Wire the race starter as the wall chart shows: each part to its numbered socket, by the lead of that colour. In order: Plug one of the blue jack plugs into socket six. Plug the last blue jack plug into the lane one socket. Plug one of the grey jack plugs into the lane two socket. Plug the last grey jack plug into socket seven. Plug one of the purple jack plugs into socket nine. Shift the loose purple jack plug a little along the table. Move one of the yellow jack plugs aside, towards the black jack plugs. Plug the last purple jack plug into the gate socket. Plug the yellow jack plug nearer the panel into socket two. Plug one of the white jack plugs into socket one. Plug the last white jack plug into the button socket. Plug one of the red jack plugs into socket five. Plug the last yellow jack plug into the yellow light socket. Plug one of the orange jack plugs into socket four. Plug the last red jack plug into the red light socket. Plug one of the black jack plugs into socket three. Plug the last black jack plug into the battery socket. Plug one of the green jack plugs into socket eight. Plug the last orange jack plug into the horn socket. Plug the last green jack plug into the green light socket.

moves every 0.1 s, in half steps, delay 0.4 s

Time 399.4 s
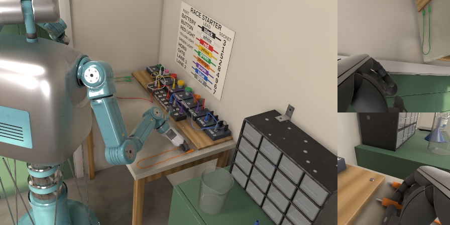C535 R542748538550581531553500415000t518535606i519556607m507543566e474710478 L384674603452586515468499405012t518472607i517434608m507456574e334618604

R475440550480460525500e555480519
R471444557474454529500t501504498i501496498e567476533
R472456556471454526500t501506497i501495497e563478542
R478468547476462518500i501494497e544486543
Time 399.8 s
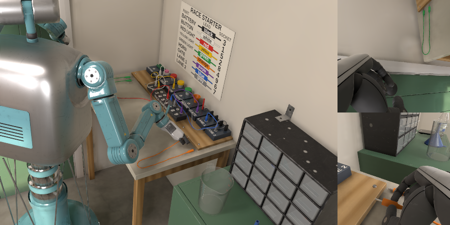C535 R540740541548582532556500417001t518535606i519556608m507544563e477709479 L384674603452586515468499405012t518472607i517434608m507456574e334618604

R484476541480468513500i501495497e479530566
R482478543480470513500t501504498i501496498e411570608
R472480552471462514500e390564643
R468478564464454514500t501505498i501495498e410530647
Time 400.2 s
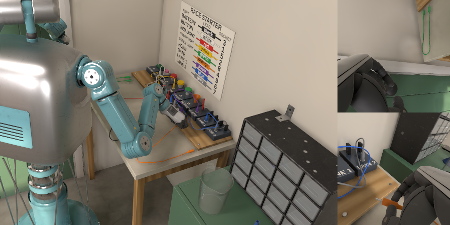C535 R533728552521594527579499439001t518535606i519556607m507545563e490705486 L384674603452586515468499405012t518472607i517434608m507456574e334618604

R468478571461450509500i501494497e441502629
R466480572458448506500t501507497e464488602
R464482573459448503500t501506497e482482579
R465484575458450498500t500503499i500497499e491480563
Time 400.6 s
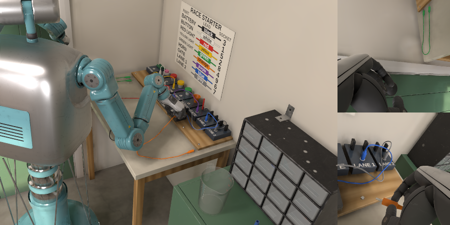C535 R528724561506599513592500461001t518535606i519556607m507545563e477714507 L384674603452586515468499405012t518472607i517434608m507456574e335618604

R465490575461450495500e492480553
R466492577461448492500
R466494577462448489500i501496498
R468496576463450484500t501504498
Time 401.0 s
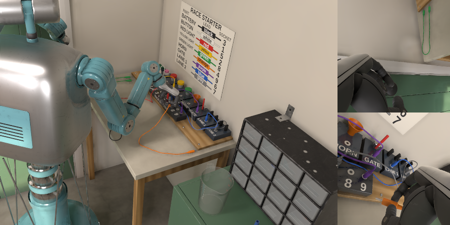C535 R520719576501599484600499498001t518535606i519556607m507545563e468713531 L384674603452586515468499405012t518472607i517434608m507456574e335618604

R469500577465450480500t501505498i501495497
R470504579469450477500t501506497i501494496e509482525
R474510581472450475500t501507497i501493496
R481514584473450473500t501508496
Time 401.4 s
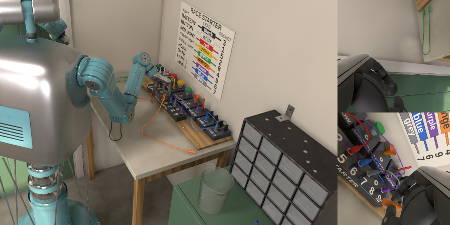C535 R514717591518589458593498536001t518534606i519556608m507545563e468708541 L384674603452586515468499405012t518472607i517434608m507456574e335618604

R488522589476450470500t501509496i502492496
R497528588481454472500i502492495
R512532578489470483500t501510496i502491495
R522530562i501490495
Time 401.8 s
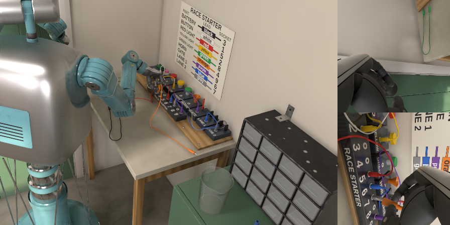C535 R509716608550571450573497568001t518535606i519556607m507545563e469704547 L384674603452586515468499405012t518472607i517434608m507456574e335618604

R522524541
R515518523
R509510511
Rt501507497i501493496
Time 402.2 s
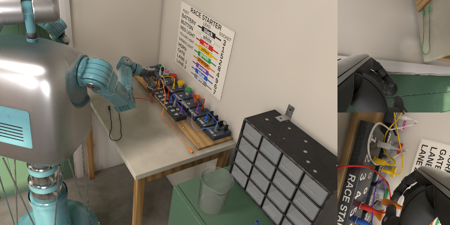C535 R509721627576551459549498587000t518535606i520556608m507545563e468700554 L384674603452586515468499405012t518472607i517434608m507456574e335618604

Rt501504498i501495497
hold
hold
R502500496
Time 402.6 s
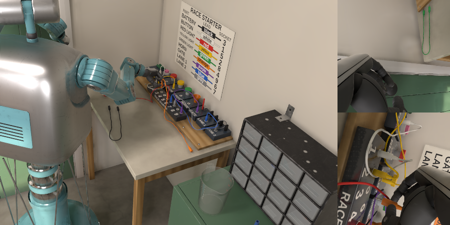C535 R513724633576551460548498588000t518535606i519556608m507545563e468695559 L384674603452586515468499405012t518472607i517434608m507456574e334618604

R506502494500502500500
R511502488499506498500
R515502483498510497500
R516504480498512497500
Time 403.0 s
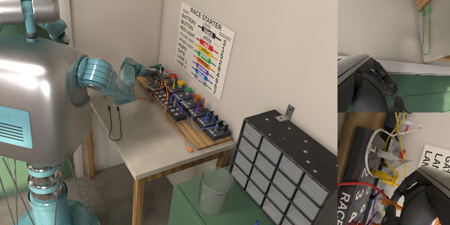C535 R513724633576552460548497588001t519535606i519556608m507545563e468695559 L384674603452586515468499405012t518472607i517434608m507456574e334618604

R515502483498510497500
R511500488499508498500
R506500491
R502502496
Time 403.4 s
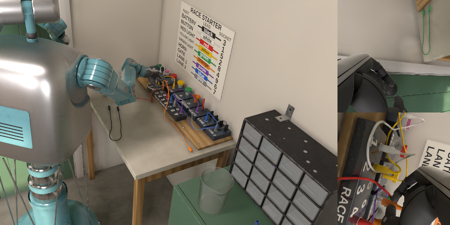C535 R515725631575550457551497586001t519535606i519556608m507545563e468696558 L384674603452586515468499405012t518472607i517434608m507456574e334618604

R502502499
hold
hold
hold
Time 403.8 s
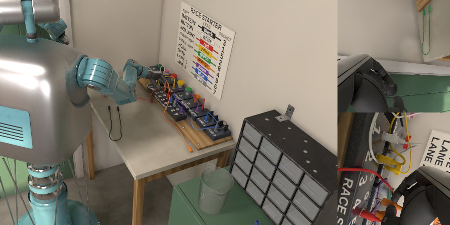C535 R517725628573549452556497583001t519535606i519556608m507545563e469695558 L384674603452586515468499405012t518472607i517434608m507456574e334618604

R502502499501500497500t500506497i501494497
R502506499
R502512499
R500514500
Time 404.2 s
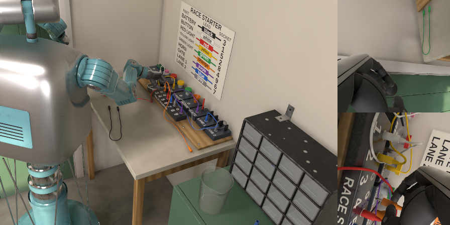C535 R517725627573549452556497583001t519535606i519556608m507545563e469695558 L384674603452586515468499405012t518472607i517434608m507456574e334618604

R500512500
R500508500
R500508500
R498508501
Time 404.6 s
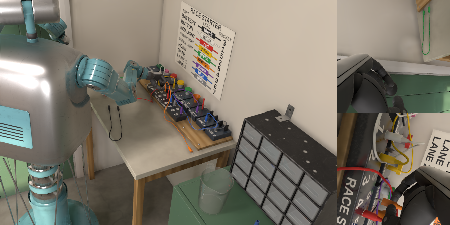C535 R518726627574548452556496583001t518535606i519556608m507545563e469696558 L384674603452586515468499405012t518472607i517434608m507456574e334618604

R498508501
R500508500
R501510497
R501512497
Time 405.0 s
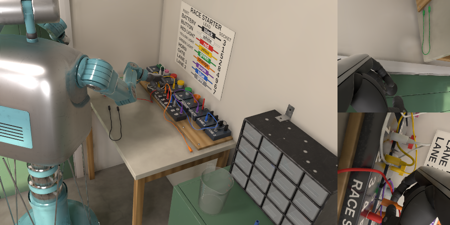C535 R518729627574548452556496583001t518535606i519556608m507545563e469696558 L384674603452586515468499405012t518472607i517434608m507456574e334618604

Rt500507497i500493496
Rt501508497i501492496
R499506498t501509496i501491495
Rt501510495i502490494
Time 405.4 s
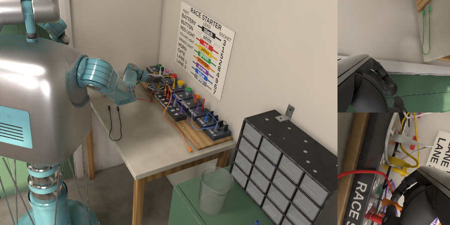C535 R518730627574548453556496583001t518535606i519556608m507545563e468696558 L384674603452586515468499405012t518472607i517434608m507456574e334618604

Rt502513493i503487492
R501510497t502516491i503485490
R499516496
R499518496
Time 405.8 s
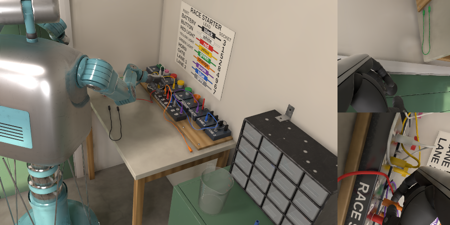C535 R518731627574548453556496583000t517535606i518556608m507545563e468696558 L384674603452586515468499405012t518472607i517434608m507456574e334618604

R498518494
R498520494
R498524494
R498524494
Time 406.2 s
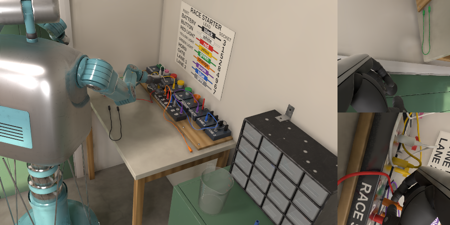C535 R518731627574548453556496583000t517536606i519556608m507545563e468696558 L384674603452586515468499405012t518472607i517434608m507456574e334618604

R498524494
R500524493
R500516493
R499508496
